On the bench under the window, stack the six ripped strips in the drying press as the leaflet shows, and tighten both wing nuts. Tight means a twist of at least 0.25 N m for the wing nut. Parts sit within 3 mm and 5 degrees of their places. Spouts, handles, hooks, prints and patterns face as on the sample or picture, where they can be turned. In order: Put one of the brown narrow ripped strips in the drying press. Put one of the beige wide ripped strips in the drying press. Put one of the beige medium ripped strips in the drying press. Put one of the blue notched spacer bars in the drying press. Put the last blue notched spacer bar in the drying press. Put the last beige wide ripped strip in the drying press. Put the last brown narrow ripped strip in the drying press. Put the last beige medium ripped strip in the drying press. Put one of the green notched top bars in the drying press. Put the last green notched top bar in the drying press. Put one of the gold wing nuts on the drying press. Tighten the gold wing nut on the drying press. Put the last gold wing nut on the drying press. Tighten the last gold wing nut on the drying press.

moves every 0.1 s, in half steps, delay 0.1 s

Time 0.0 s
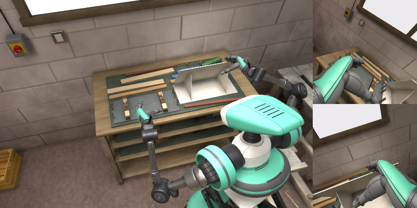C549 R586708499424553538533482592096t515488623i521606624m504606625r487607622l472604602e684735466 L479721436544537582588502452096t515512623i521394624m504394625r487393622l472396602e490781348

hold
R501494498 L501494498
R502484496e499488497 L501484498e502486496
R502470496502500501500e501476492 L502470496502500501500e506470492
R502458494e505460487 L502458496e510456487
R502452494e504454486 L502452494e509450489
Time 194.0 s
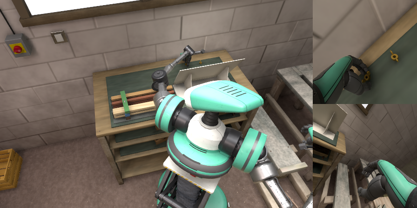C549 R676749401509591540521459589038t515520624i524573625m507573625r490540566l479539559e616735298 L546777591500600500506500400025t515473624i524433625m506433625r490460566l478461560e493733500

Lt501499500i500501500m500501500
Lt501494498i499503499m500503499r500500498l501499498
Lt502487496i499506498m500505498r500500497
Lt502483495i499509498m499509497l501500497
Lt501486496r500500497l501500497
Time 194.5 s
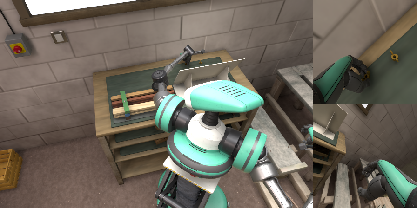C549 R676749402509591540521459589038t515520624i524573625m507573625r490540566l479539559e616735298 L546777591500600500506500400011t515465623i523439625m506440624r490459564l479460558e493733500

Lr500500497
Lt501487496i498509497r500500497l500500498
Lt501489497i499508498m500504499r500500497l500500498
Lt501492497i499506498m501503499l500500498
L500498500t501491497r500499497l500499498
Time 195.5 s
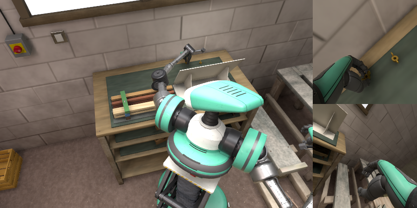C549 R676749402509591540521459589038t515520624i524573625m507573625r490540566l479539559e616735298 L546773591500600500506500400010t515465624i524440625m507441625r490459557l479459552e492732500

L502460464500522500500e456484494
L503464449500530500500
L503466437500536500500r500499499
L505470429498538499500t502488496i498507497m499504498
L506470423498540499500t502486496m499505498
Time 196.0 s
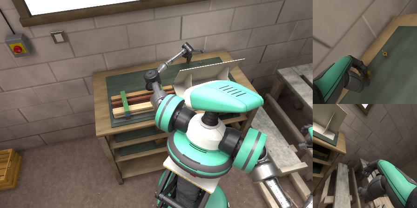C549 R676749402509591540521459589038t515520624i524573625m507573625r490540566l479539559e616735298 L546764579500600501483501402010t515465624i524440625m507441625r490458556l478459551e481729498

L509470418498540499500t502486495i498508497
L508470420498540499500m500505498
L507472426497536501500
L505478441497528501500
L504486459498518499500
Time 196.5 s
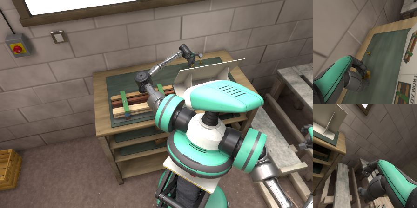C549 R676749401509591540521459589038t515520624i524573625m507573625r490540566l479539559e616735298 L548757560500600501452501412009t515465623i523439625m506441625r490457556l478459551e467728493

L501492478498510499500
L500496491
hold
hold
hold
B501499502
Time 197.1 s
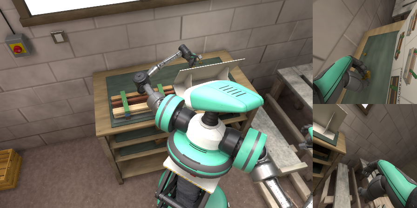C549 R676749402509591540521459589038t515520624i524573625m507573625r490540566l479539559e616735298 L548755556500600500447500415009t515465623i523439625m506441625r490457556l478459551e465727492

B502497509
B504494519
B507490529
B510487539
B512484548
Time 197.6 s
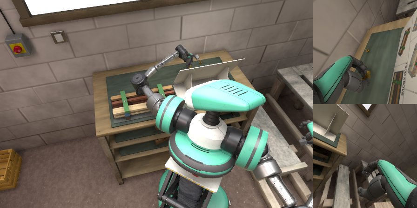C549 R678749410507591540516459590038t515520624i524573625m507573625r490540566l479539559e623735302 L541755556500600500452500412009t515465623i523439625m506441625r490457556l478459551e463727488

B514482557
B516479565
B518477572
B519475577
B521474581
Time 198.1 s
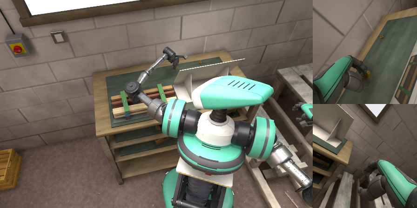C549 R681749442498591541496459591038t515520624i524573625m507573625r490540566l479539559e650735323 L516755555500600500472500404009t515465623i523439625m506441625r490457556l478459551e454727472

B522473584
B523473586
B522473587
B522473587
B521473584
